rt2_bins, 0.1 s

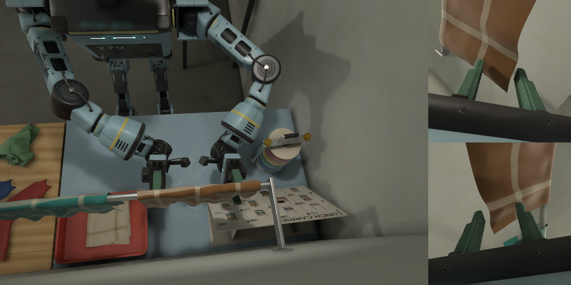R 698 101 373, 79 -1 61, -60 10 79, 45. L 707 324 356, 79 2 61, 61 -11 -78, 45. Base. Camera 831 164 1106, -35 14 -93, 12 99 10

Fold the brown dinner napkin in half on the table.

0 128 128 128 128 128 128 185 128 128 128 128 128 128 185 128 128 128
